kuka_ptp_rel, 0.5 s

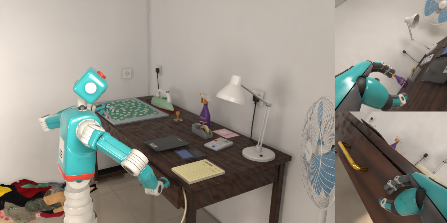R joints 70 62 -119 88 70 33 15, 361 -179 67, 33 46 -83, 77 39 51, 13, tips 9 20 82, 16 43 83, 4 43 83, -6 27 43, -14 26 39. L joints 128 129 -109 123 136 -35 -57, 289 300 316, 67 -32 -67, -61 28 -74, 37, tips 10 -8 82, 15 -54 83, 4 -54 83, -6 -27 44, -14 -26 39. Torso joints 246. Camera -281 -1344 832, 48 83 -28, 87 -50 0

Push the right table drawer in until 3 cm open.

R: PTP_REL {A1 -0.42, A2 3.64, A3 0.76, A4 5.21, A5 1.04, A6 -1.07, A7 -3.50}
R: GRIP(45.5)
R: SET_thumb({thumb_x -0.1, thumb_y -17.2, thumb_z 0.0})
R: SET_index({index_x 0.0, index_y 16.6, index_z -0.7})
R: SET_middle({middle_x 0.3, middle_y 20.5, middle_z -1.7})
L: PTP_REL {A1 -0.01, A2 0.08, A3 0.06, A4 0.05, A5 0.01, A6 -0.05, A7 0.00}
L: GRIP(37.0)
